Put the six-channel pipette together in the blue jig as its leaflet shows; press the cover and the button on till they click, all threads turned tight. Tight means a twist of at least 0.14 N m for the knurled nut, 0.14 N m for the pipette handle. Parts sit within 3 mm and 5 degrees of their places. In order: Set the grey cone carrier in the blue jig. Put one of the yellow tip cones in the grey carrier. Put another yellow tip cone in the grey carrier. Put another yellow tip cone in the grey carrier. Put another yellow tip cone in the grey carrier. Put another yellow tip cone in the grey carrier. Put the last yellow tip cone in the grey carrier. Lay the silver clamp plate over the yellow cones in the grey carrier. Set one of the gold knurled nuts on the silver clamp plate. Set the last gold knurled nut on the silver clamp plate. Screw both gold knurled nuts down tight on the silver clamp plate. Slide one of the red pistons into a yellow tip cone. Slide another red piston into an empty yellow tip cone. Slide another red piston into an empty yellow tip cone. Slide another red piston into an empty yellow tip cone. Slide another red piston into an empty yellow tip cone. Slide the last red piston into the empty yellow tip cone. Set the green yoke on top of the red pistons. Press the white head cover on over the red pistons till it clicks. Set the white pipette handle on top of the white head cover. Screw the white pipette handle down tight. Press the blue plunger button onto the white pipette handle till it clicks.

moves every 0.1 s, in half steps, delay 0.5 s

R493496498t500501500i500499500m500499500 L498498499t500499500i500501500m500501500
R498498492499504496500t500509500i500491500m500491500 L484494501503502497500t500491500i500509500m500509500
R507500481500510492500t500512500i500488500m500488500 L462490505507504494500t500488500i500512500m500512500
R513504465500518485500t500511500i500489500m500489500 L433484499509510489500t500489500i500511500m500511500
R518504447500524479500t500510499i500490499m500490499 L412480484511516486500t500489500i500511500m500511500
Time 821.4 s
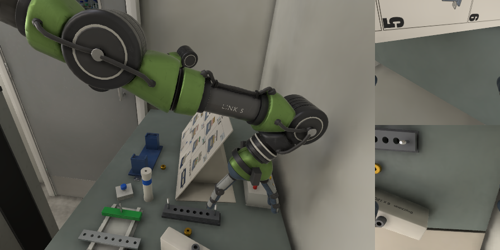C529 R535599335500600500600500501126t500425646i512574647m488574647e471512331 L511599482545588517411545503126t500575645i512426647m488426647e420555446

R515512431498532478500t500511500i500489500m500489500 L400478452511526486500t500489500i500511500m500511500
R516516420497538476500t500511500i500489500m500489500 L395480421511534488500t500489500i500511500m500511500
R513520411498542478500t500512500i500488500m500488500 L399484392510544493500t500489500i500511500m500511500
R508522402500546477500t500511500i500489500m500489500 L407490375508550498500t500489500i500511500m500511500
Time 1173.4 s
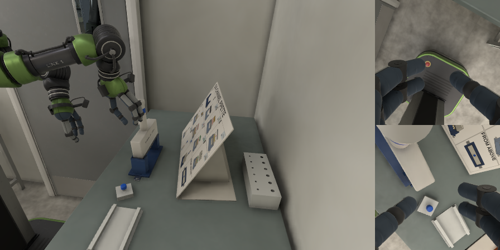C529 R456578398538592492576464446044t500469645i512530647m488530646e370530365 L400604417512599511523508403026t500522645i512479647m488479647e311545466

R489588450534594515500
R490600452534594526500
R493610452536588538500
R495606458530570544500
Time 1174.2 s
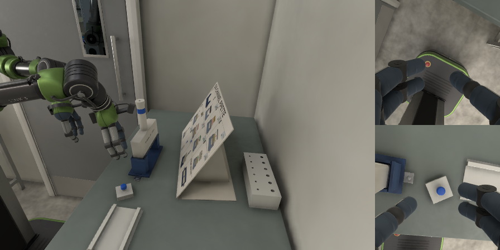C529 R453596380525596487503486401044t500469645i512530647m488530646e354540354 L400604417512599511523508403026t500522645i512479647m488479647e312545466

hold
hold
hold
hold
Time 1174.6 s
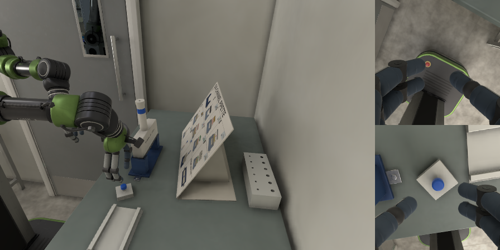C529 R452611375500600496477496403044t500469645i512530647m488530646e363536351 L400604417512599511523508403026t500522645i512479647m488479647e312545466

hold
R501498502
hold
R499498503
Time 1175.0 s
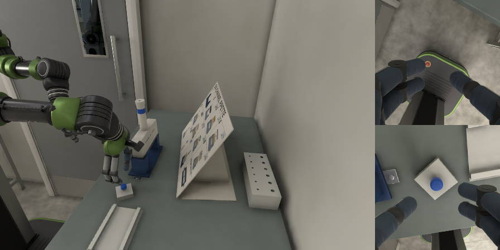C529 R452612375499600496476496403044t500469645i512530647m488530646e364536351 L400604417512599511523508403026t500522645i512479647m488479647e311545466

hold
hold
hold
Rt500505500i500495500m500495500
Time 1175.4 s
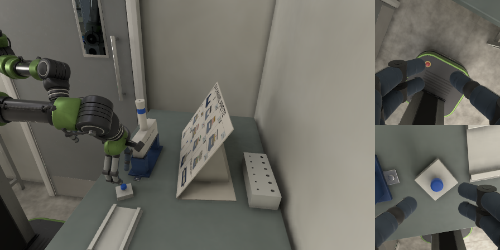C529 R452612375499600496477496403044t500469645i512530647m488530646e364536351 L400604417512599511523508403026t500522645i512479647m488479647e312545466

hold
Ri500495500
Rt500505500i500495500m500495500
Rt500505500i500495500m500495500
Rt500506499i500496499m500496499
Rt500501500i500499500m500499500
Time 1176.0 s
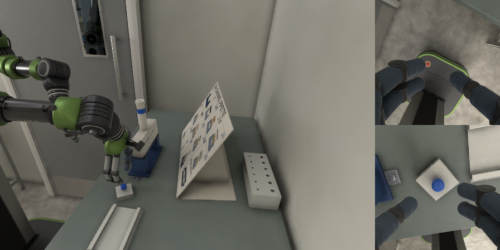C529 R452612375499600496477496403040t500471645i512528647m488528646e365535351 L400604417512599511523508403026t500522645i512479647m488479647e311545466

Rt500505498i500496499m500496499
Rt500499501i500500501m500500501
Rt500504499i500497499m500497499
R500508500t500498502i500501501m500501501
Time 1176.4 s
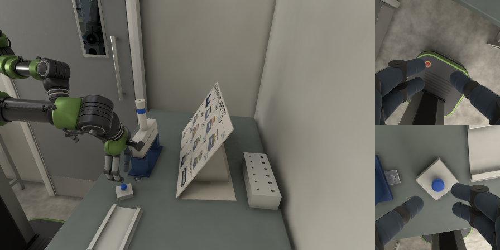C529 R452612375499600496477496403028t500477645i512522646m488522646e365535351 L400604417512599511523508403026t500522645i512479647m488479647e311545466

R499532498t500498500
R499556498t500497501
R497568499t500499500
R497562499
R498540501
hold
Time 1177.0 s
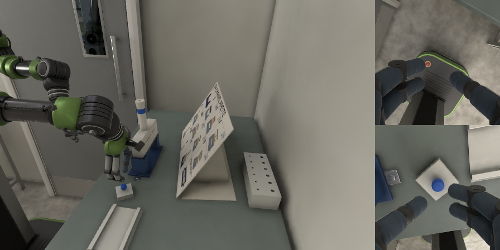C529 R452612375499600496477496403022t500480645i512520646m488520646e365535351 L400604417512599511523508403026t500522645i512479647m488479647e311545466

hold
hold
hold
R497498499
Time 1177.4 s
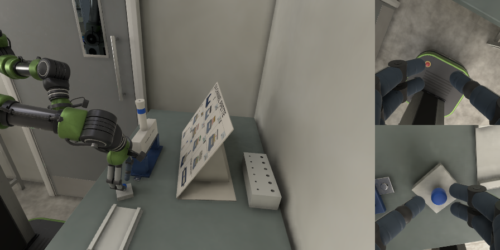C529 R452622375499600496477496403026t500478645i512521647m488521647e369533351 L400604417512599511523508403026t500522645i512479647m488479647e312545466

Rt500502500i500497500m500497500
Rt500505500i500494500m500494500
R496498497
Rt500505500i500494500m500494500
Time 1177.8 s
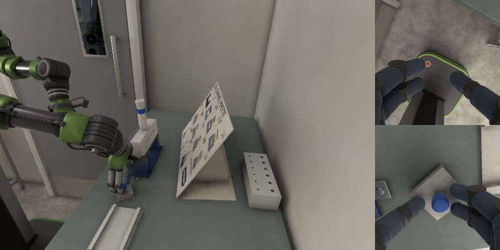C529 R452624375499600496477496403026t500478645i512521647m488521647e370532352 L400604417512599511523508403026t500522645i512479647m488479647e311545466

Rt500505500i500494500m500494500
Rt500505500i500494500m500494500
Rt500502500i500494500m500494500
Rt500502499i500498499m500498499
Rt500505498i500496498m500496498
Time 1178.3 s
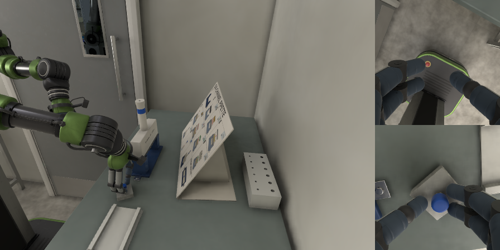C529 R452624375499600496477496403018t500482645i512517647m488517647e370532352 L400604417512599511523508403026t500522645i512479647m488479647e311545466

R498498501t500507497
Ri500495498m500495498
Rt500507498
Rt500506498
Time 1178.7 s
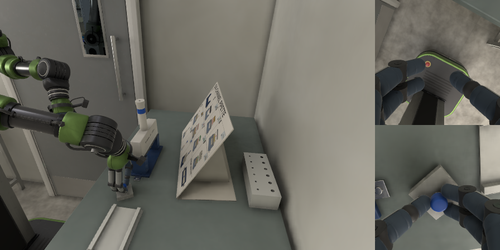C529 R452624375499600496477496403011t500485646i512512648m488513648e370532351 L400604417512599511523508403026t500522645i512479647m488479647e311545466

hold
hold
R497476499
R497452499
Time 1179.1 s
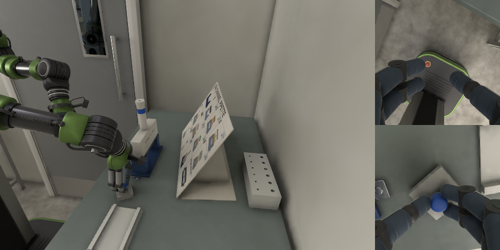C529 R452624375499600496477496403009t500485645i512512647m488512647e370532351 L400604417512599511523508403026t500522645i512479647m488479647e311545466

R496416500500498500500
R496388502501496502500
R497366504501494502500
R499354507501492502500
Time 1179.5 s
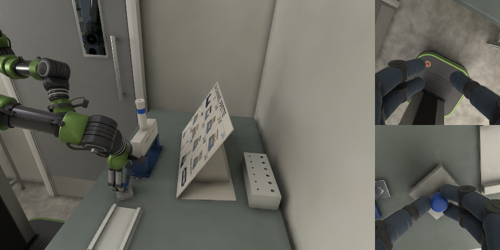C529 R452624375499600496477496403009t500485645i512512647m488512647e370532352 L400604417512599511523508403026t500522645i512479647m488479647e311545466

R501348511499490503500
R502348514499490503500
R505348520499490503500
R506350526499490503500
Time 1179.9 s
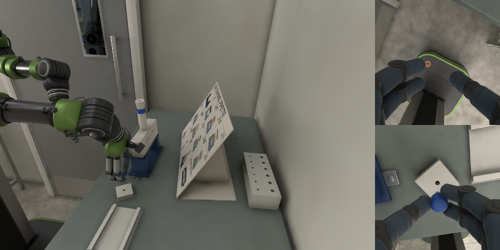C529 R452610375499600497478497403009t500485645i512512647m488512647e365535351 L400604417512599511523508403026t500522645i512479647m488479647e311545466

R507358539499490503500
R508372549499490503500
R510398559499492503500
R513426565499492503500
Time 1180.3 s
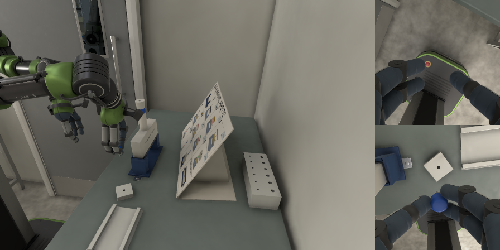C529 R453586377499600497483496402009t500485645i512512647m488512647e364536351 L400604417512599511523508403026t500522645i512479647m488479647e312545466

R516458576499492503500
R521480590
R524494610501494502500
R526500625501492502500
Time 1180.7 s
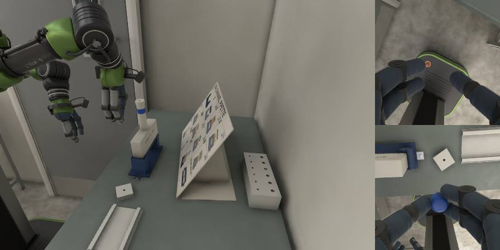C529 R454563384498600496489496401009t500485645i512512647m488512647e370532354 L400604417512599511523508403026t500522645i512479647m488479647e312545466

R525504623
R522510607500494500500
R516516575
R507520543
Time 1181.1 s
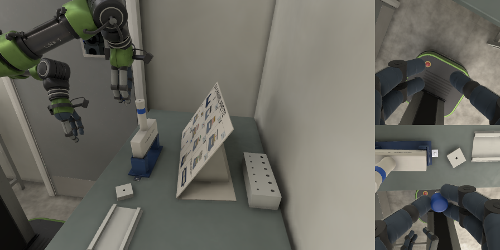C529 R457556397497600495493495400009t500485645i512512647m488512647e377526360 L400604417512599511523508403026t500522645i512479647m488479647e311545466

R501516517
hold
R497502499
hold
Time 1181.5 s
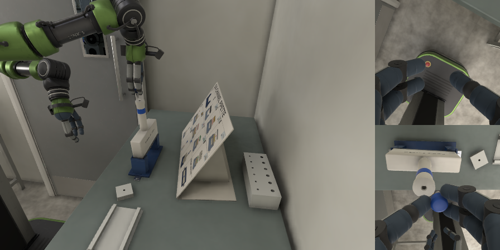C529 R462557416495600495496495400009t500485645i512512647m488512647e384517370 L400604417512599511523508403026t500522645i512479647m488479647e311545466

hold
hold
R497490499 L514482507496494502500t500509501i500492500m500491500
R497482499 L536464514492486506500t500515501i500485500m500485500
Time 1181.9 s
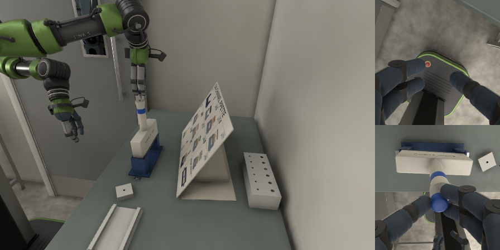C529 R463560420496600495497495400009t500485645i512512647m488512647e385514373 L400604417512599511523508403026t500522645i512479647m488479647e311545466

R496470497 L566440526484470512500t500514500
R498464496 L592426536475456517500
R498464496 L616422549466442523500
R499470498 L631428557462432527500
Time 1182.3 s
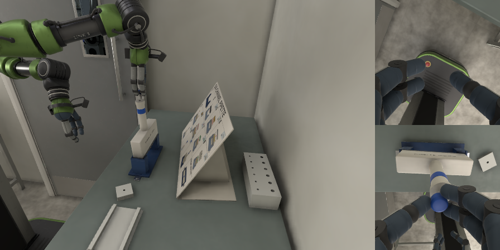C529 R463560420496600495497495400009t500485645i512512647m488512647e385514373 L400604417512599511523508403027t500522645i512479647m488479647e311545466

R497480499 L641446564458426529500
L647466567456424530500
L648484569456424530500
L650494568458426529500
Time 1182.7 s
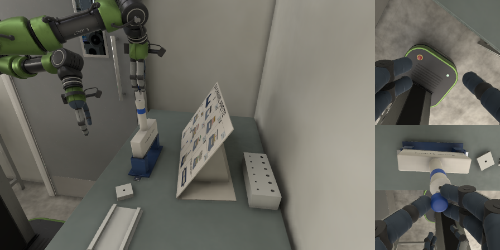C529 R463555420496600495497495400009t500485645i512512647m488512647e385514373 L411594421504600502539500408055t500537645i512465647m488465647e317547460

L646500565462430527500
L637506561466438523500
L612514549475452517500
L583518536483466510500
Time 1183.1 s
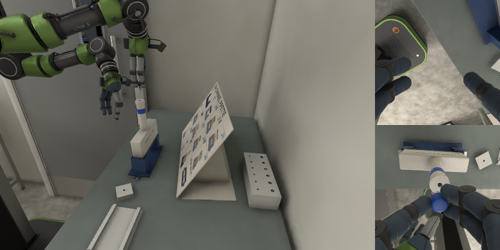C529 R463552420496600495497495400009t500485645i512512647m488512647e386513373 L434586431491597476574490434056t500537645i512464647m488464647e338548455

L549514519
hold
hold
L496500497502498499500
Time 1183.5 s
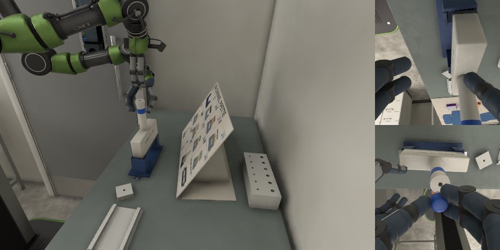C529 R463552420496600495497495400009t500485645i512512647m488512647e386513373 L459586441490587452595493469056t500537645i512464647m488464647e359545459

hold
hold
L497498499500500500500
hold
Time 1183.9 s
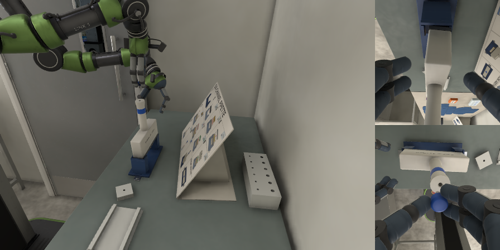C529 R463553420496600495497495400009t500485645i512512647m488512647e386513373 L468589445493584446598495480056t500537645i512464647m488464647e369541462

hold
hold
R496498495
hold
hold
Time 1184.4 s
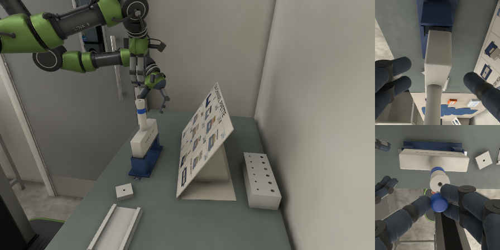C529 R463552420496600495497495400009t500485645i512512647m488512647e386513373 L468589445493584446598495481056t500537645i512464647m488464647e369541462

hold
L498518486
L496538473
L494558459
L493566452500502500500
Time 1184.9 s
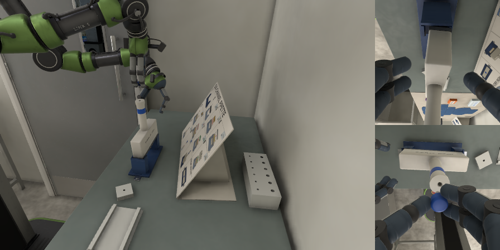C529 R463552420496600495497495400009t500485645i512512647m488512647e386513373 L467589445493584446598495480056t500537645i512464647m488464647e369541462

L493566452
L494558459
L496538473
hold
